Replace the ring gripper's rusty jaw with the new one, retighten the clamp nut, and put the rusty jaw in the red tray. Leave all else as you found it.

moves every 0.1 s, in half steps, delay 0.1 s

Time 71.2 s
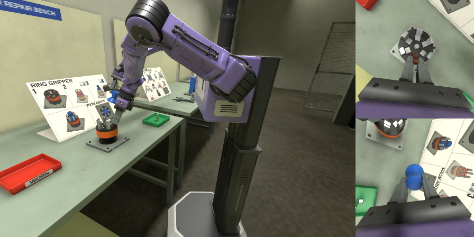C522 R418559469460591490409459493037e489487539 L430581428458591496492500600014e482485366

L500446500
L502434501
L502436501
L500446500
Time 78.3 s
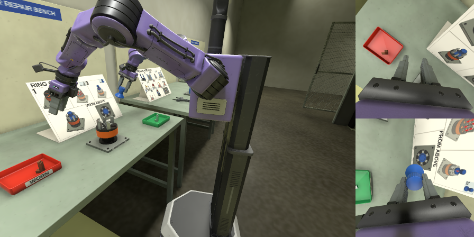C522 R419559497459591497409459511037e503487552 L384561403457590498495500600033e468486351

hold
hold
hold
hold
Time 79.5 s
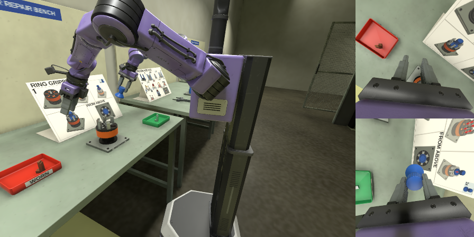C522 R419559496458591497409459511037e502486551 L393564412457590503499497600033e469486351

Le487568463
Le489572463
Le489576468
L500498500e492574471
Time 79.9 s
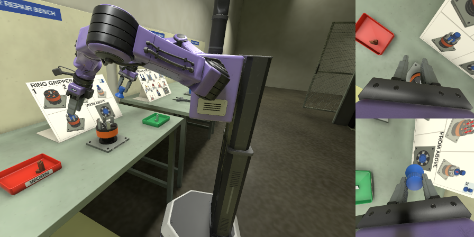C522 R419559496459591497409459511037e502487551 L394565413458591503499496600033e467498345

Le493572479
Le492576485
L500500500500500500508e495572487
L520508519503502499500e493564497
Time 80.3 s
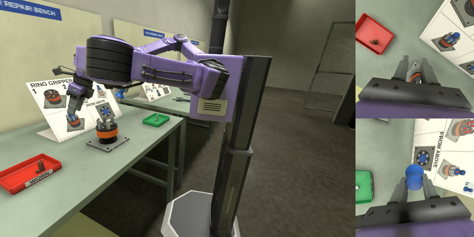C522 R419559496458591497409459511037e502487551 L394564413458591503499496600033e465507342

L550516553507506499500
L577524584511510496500
L592526600513512495500
L596528604512514493500
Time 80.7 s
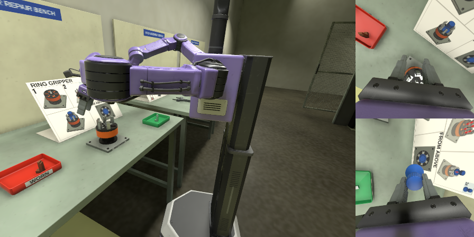C522 R419559496458591497409459511037e502486551 L405568424459591510504491600041e464517343

L598530605512514493500
L598530605512512493500
L598530605512512494500
L597528602510512494500
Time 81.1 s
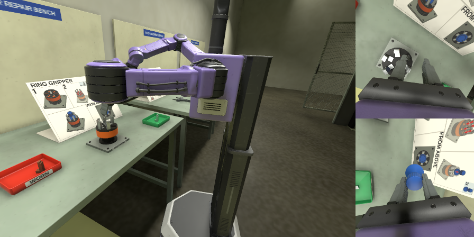C522 R419559496459591497409459511037e502486551 L421573442464591519510484598041e460520350

L597528602508512493500
L597528602507512495500e476526573
L598530601504512497500e477528584
L596530600501510498500e479518594
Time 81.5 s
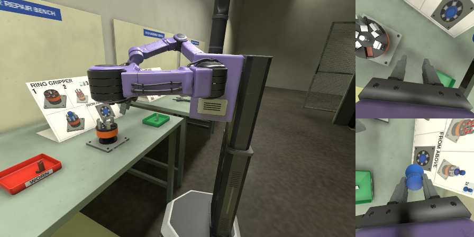C522 R419559496459591497409459511037e502486551 L438578460468592525517480597041e456523362

L596528600496510500500e483512609
L594528599492508503500
L595528597489508504500
L593528596487506509500
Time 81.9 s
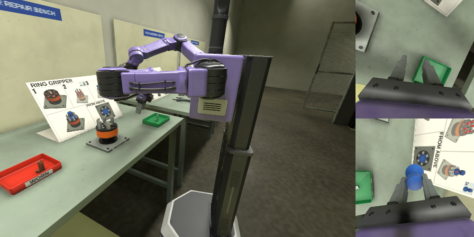C522 R419559496458591497409459511037e502486551 L454583477469592522522484596041e453525382

L593528596483506512500
L586528588482504514500e536502646
L578530578483504512500
L560526560487504509500
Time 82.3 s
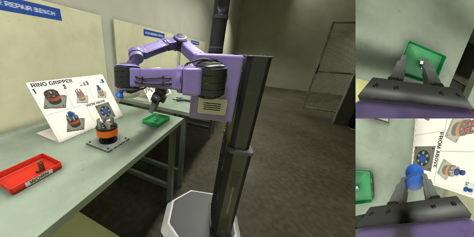C522 R419559496458591497409459511037e502486551 L467587490463592515525494597041e457524402

L539522539492502507500
L520514519
hold
L502502501
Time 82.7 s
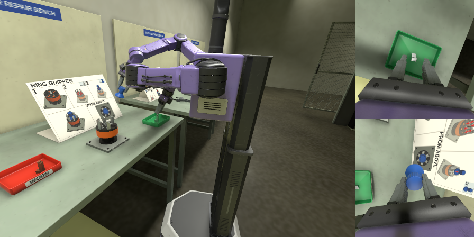C522 R419559496458591497409459511037e502486551 L473591497460591510526500597041e462525415

hold
hold
L500506500500502500497
L498514499
L496526498500502500500
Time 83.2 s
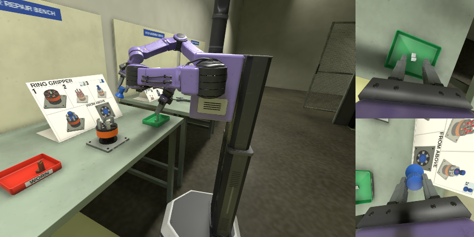C522 R419559496458591497409459511037e502486551 L473592497460591511526500596041e463526416

L496534498500502500500
L499538497
L501536498500502500500
L500528500
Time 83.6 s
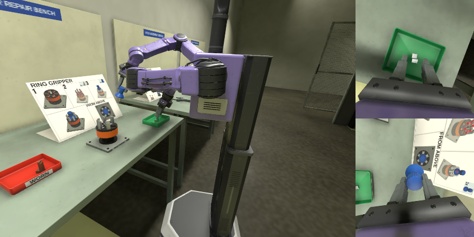C522 R419559496458591497409459511037e502486551 L473598497460591511527500596038e463529415

L500520500
hold
hold
hold
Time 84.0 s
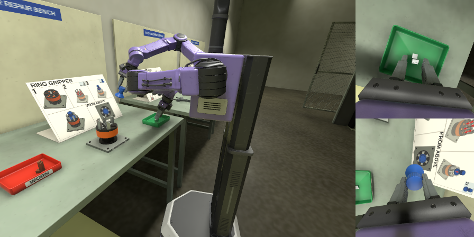C522 R419559496458591497409459511037e502486551 L473601497460591511528500596038e463531415

L501500498500500500463
hold
hold
hold
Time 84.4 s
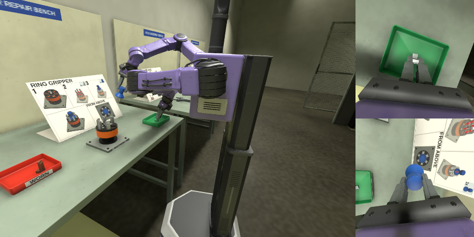C522 R419559496458591497409459511037e502486551 L473601497460591511528500596013e463531415

L500498500
L500492500
L500482500
L502464501
L500448500
L501444498
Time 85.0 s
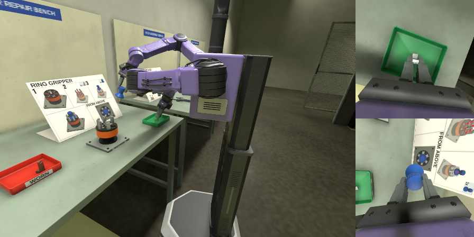C522 R419559496458591497409459511037e502486551 L473597497460591511528500596014e463528415

L500452500
L501470498
hold
hold
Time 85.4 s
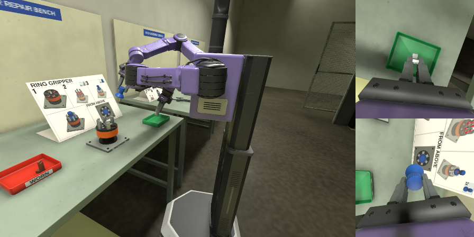C522 R419559496458591497409459511037e502486551 L473590497460591511528500596014e462524415

hold
hold
L493494488504500495500
L484488472511498492500
L468480447518496486500
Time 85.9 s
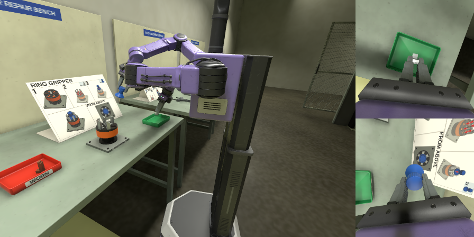C522 R419559496458591497409459511037e502486551 L473589496461591512528500596014e462524414

L454472425525494481500
L441464405527490480500
L435460395525488481500
L431458389520486487500
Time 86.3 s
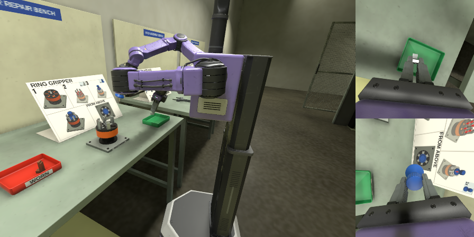C522 R419559496458591497409459511037e502486551 L466585485469592523524485596014e455527394

L430458386511486492500
L430458384504484497500
L426456382495480502500
L425458379486478506500
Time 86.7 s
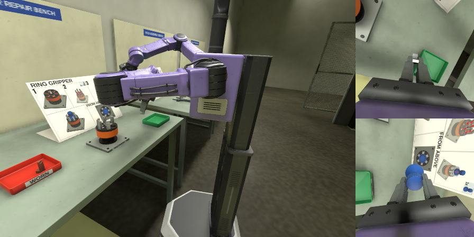C522 R419559496458591497409459511037e502486551 L454578466473592529515475596014e455527368

L423456379480476508500
L424458377474476512500
L426458378470476512500
L435470391471478510500e520454463
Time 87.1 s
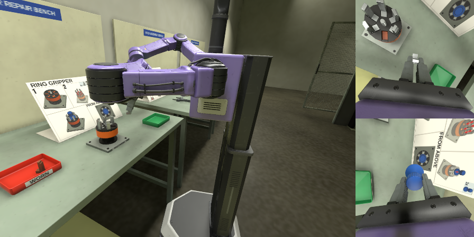C522 R419559496458591497409459511037e502486551 L439570443464592514501486599014e460517350

L447482412475482510500e516470472
L465494443484488506500
hold
L494498490
